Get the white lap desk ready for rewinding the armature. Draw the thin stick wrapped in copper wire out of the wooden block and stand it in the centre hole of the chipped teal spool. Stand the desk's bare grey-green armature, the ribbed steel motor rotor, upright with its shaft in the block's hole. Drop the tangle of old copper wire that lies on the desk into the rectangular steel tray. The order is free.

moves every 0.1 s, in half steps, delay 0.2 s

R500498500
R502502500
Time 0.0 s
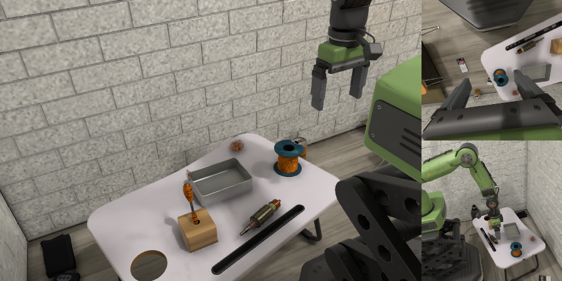C535 R563594417500600500408500460094e568473398

R502512498e500516500
R502520498e500524500
R500518498e500520500
Re500508500
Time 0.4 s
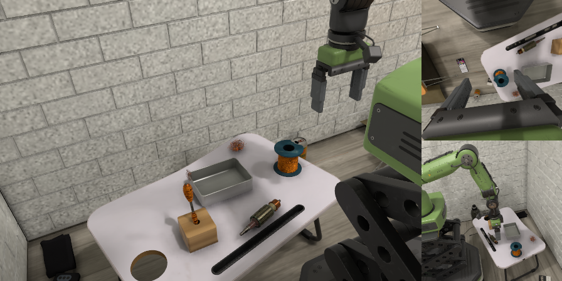C535 R563596417500600500408500460094e568474398

hold
hold
R502498500
hold
R492496497500498500460
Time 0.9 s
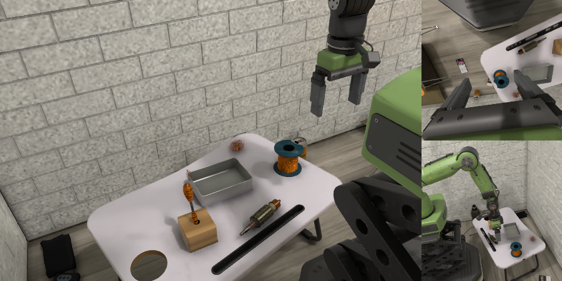C535 R563598417500600500409500460094e568477398

R471490488500496502460
R445484479500492502460
R420480471500488502500
R404476464500486504500
R397476462502484504467
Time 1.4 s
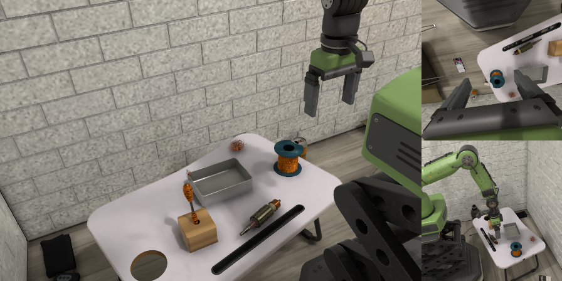C535 R557596415499600500410499457093e564475396

R395484462502484504500
R393494461500484504500
R395506462500484504500
R395520462500484506500
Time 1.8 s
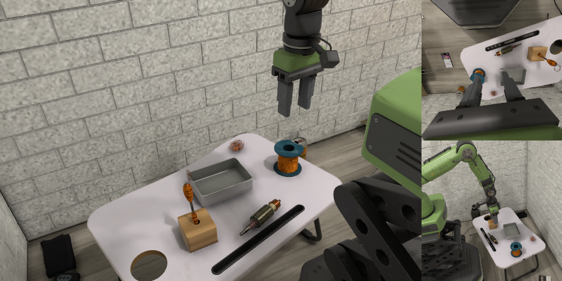C535 R535592407497600501415498447046e552472390

R400532464502484504500
R404542466502484504500
R408550466502486504500
R412556467502488506500
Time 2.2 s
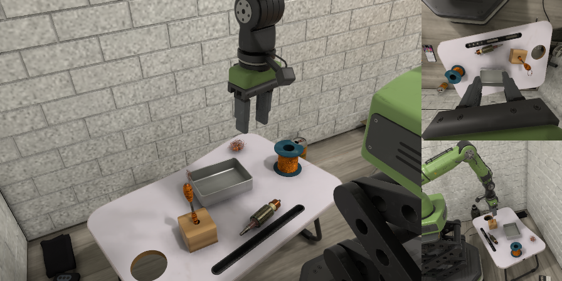C535 R512597399494600500423496437046e539479384

R414558469502488506500
R418558471502486504500
R426552473502488504500
R445538479502492504500
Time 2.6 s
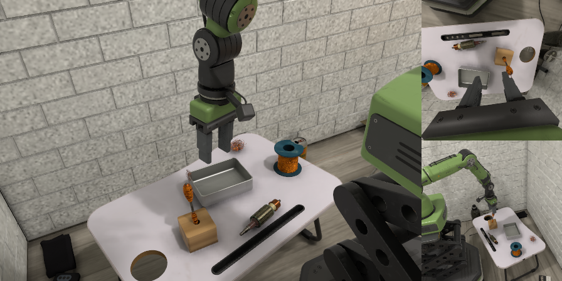C535 R492609392491600501429494429046e527494377

R467522488500494502500
R488508497
hold
R502496500
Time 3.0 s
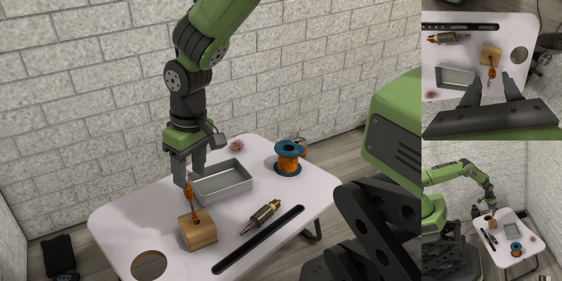C535 R480618388490600501435494424046e522508370

hold
hold
hold
R502496500
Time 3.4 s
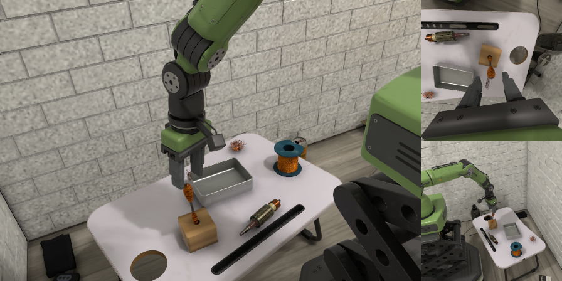C535 R479618388490599501435494424046e522509370

R502494500
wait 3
R500512500
R500528500
R498538500
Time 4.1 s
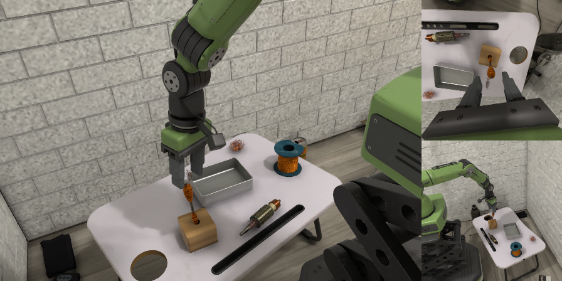C535 R479618388490599501435494424046e522508370

R496540502502500502500
R498534502
R500524500
R500510500
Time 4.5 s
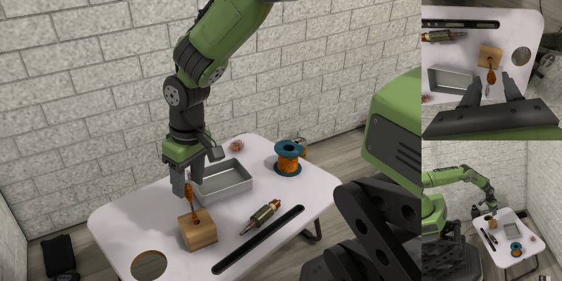C535 R479626388490599501435494424046e522518368

R500502500
hold
R500496500500500500460
R500496500500500500460
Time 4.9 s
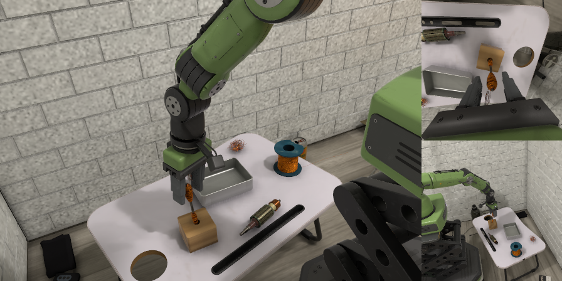C535 R478630388490599501435494424046e523522367

R502496500500500500460
hold
R502496500500500502463
hold
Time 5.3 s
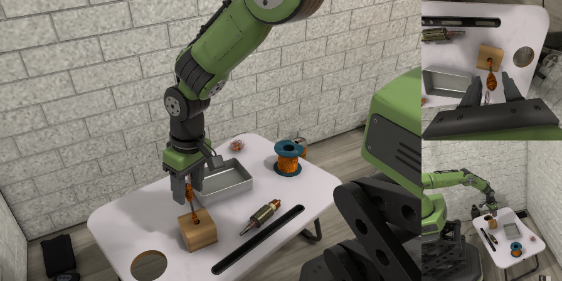C535 R478630388490599501435494424037e523522367

hold
hold
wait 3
R498474504
R495450508
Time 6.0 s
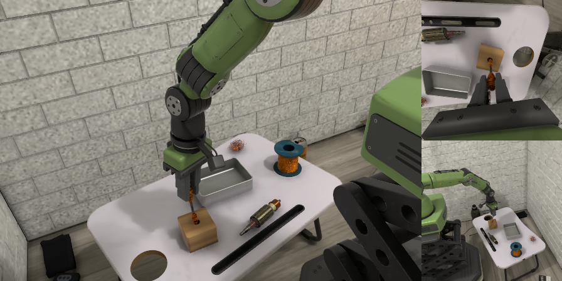C535 R478629388489599501435494424019e523522367

R493428512
R495422518500502500500
R507428542506506504500
R522448565514508505500
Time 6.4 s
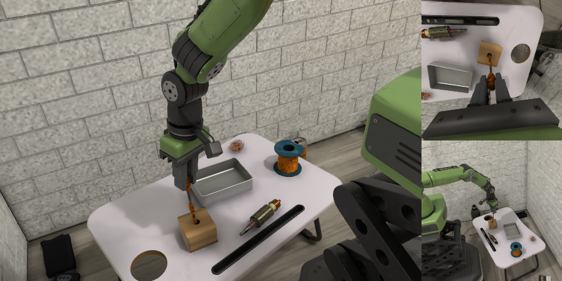C535 R477621390489599501435494424019e522513369

R537478584521512509500
R546504593525514512500
R550514597527514514500
R550514597525514514500
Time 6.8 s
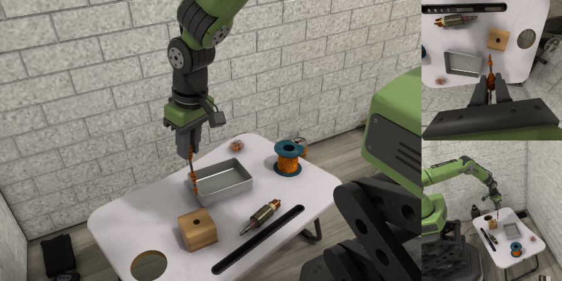C535 R481610403485598511431498428019e525502374

R550514597525514516500
R552514597525514516500
R550514595525514516500
R550514597525514518500
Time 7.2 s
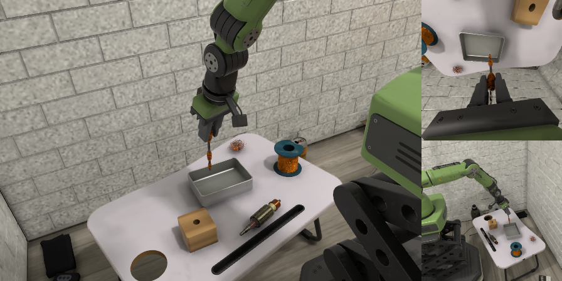C535 R491614424477592531423503436019e532505382

R550512597525514518500
R552512595525514518500
R548512589523512519500
R543510579521510517500
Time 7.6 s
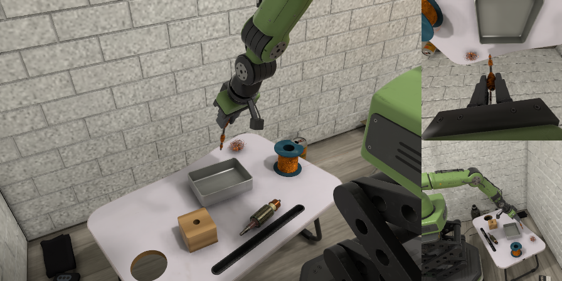C535 R502618445470581550417503445019e541515388

R532506560517508513500
R522502539511504509500
R511498519506502506500
hold
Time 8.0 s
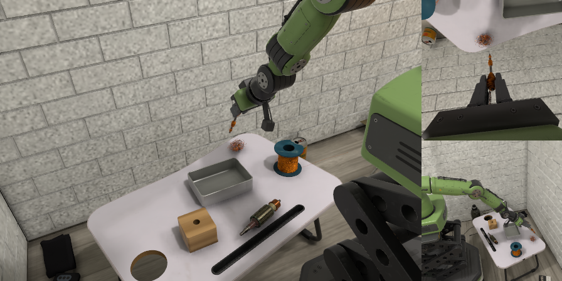C535 R511621463466569564412501452019e550528390

hold
hold
R503516492
R507536486
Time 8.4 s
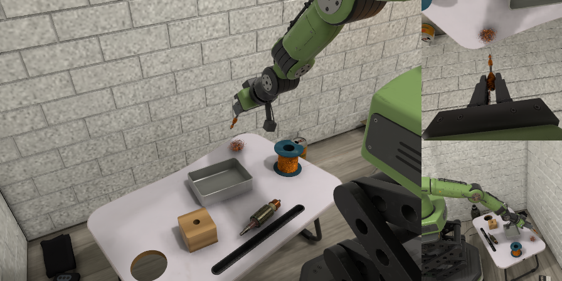C535 R512621465465566566412500453019e552531390

R511544479498502500500
R512538475496502498500
R516524465488500495500
R519510457479498491500
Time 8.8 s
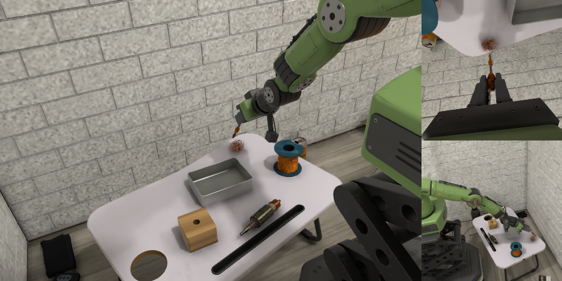C535 R514628462466567566411500454019e554537388

R520496461479498489500
R516492467483500491500
R509492481490500495500
R504494494
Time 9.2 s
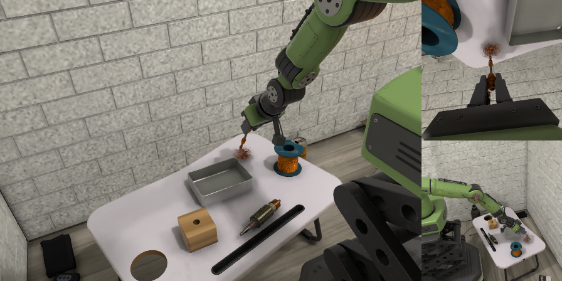C535 R518631454470577556412500453019e552532390

hold
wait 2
R500496500
hold
R500496500
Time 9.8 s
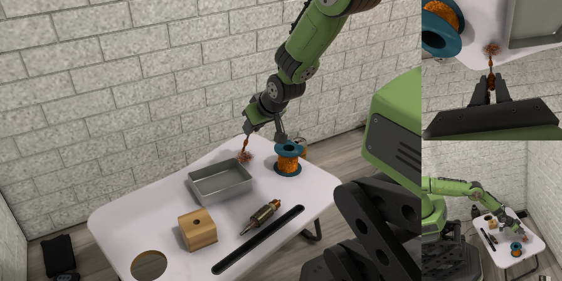C535 R518630453471579554412500453019e552528391

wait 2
R488494505496498496500
R479490509488496493500
R482488503479496487500
R492488493475496486500
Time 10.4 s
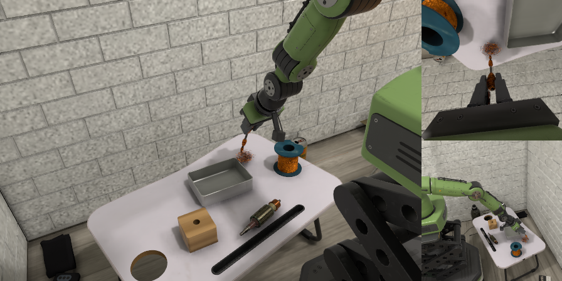C535 R516630454472581551412500452019e551528391

R505488478475498486500
R518490467477498487500
R524494462483500491500
R524496464492500495500
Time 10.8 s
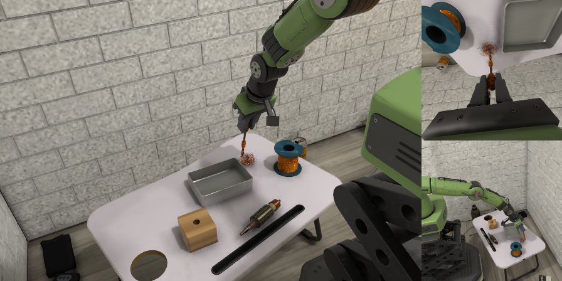C535 R515628451480591536413501450019e550528390

R520496467496500498500
R516496473
R511498483
hold
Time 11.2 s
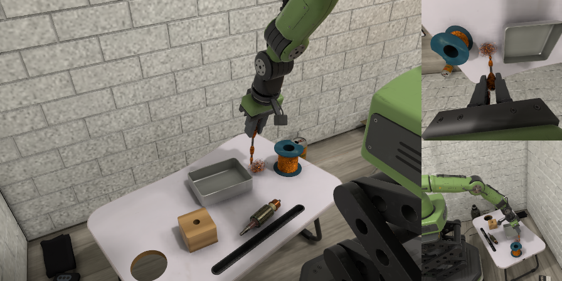C535 R520628444483594530413500450019e549521392

hold
hold
R510498493
R517498485
R520498475
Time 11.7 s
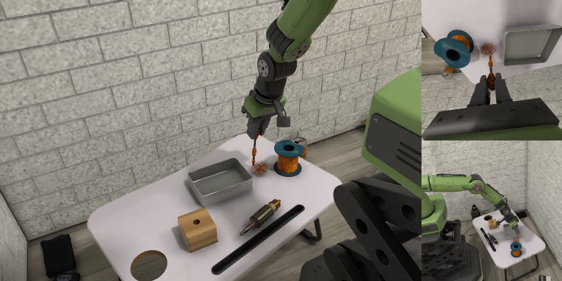C535 R521628442483594530413500450019e549519393

R520498467
R520498465
R520496465
R520498463
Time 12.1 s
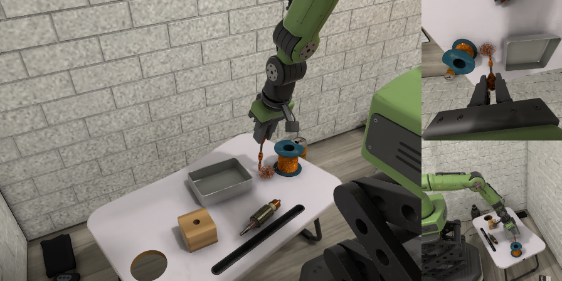C535 R525628436483594530413500450019e549515393

R520498465
R518498467
R514498473
R509496485
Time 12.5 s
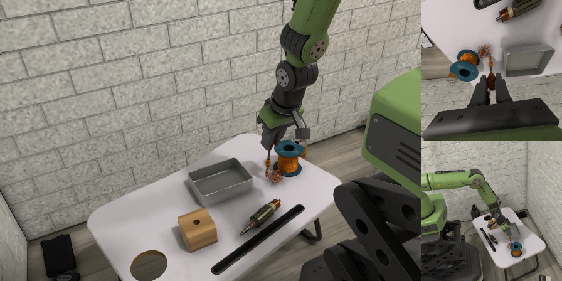C535 R529628429483594530413500450019e549511394

R504496496
hold
hold
hold
hold
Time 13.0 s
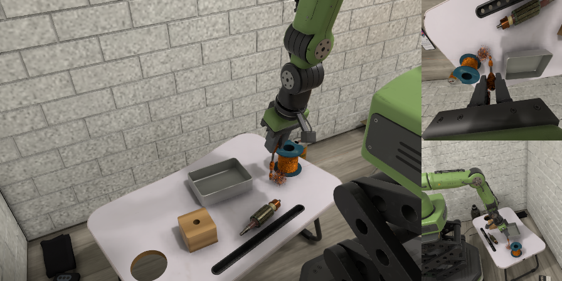C535 R531628426483594530413500450019e549510394

R502498498
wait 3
R498474500
R496446500
R494418500
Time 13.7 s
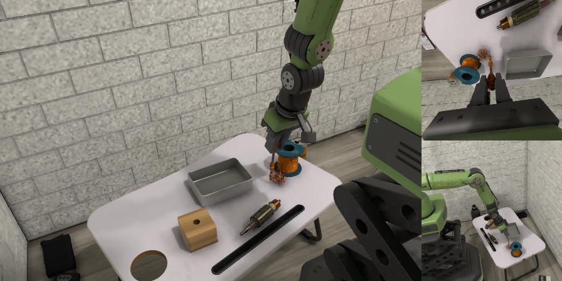C535 R531628426483594529413500450019e549510394

R499404508500500498500
R522414531498498496500
R548438555494498496500
R562468570492498497500
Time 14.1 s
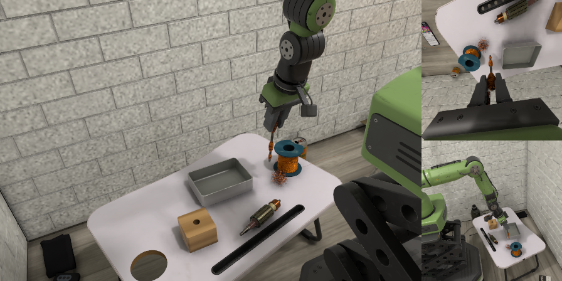C535 R530610427484594530414501450019e548495394

R562492568494498496500
R547516545496498498500
R523524523
R508518507
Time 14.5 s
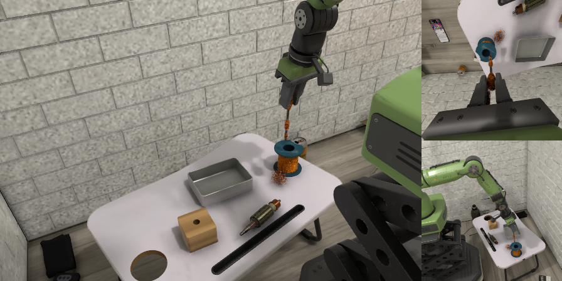C535 R542606441486596524414501448019e558490398

hold
hold
hold
hold
R500518500
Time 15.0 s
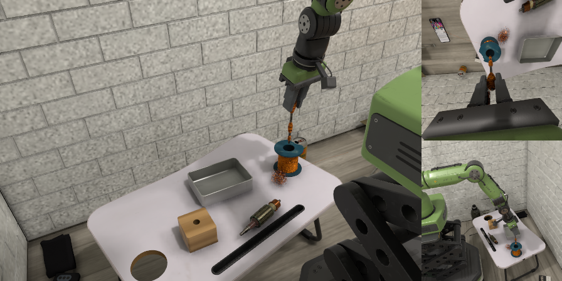C535 R544609443486596524415501448019e561495400

R500540500498502498500
R500558500
R500564500500500500500
R502560498
R500548498
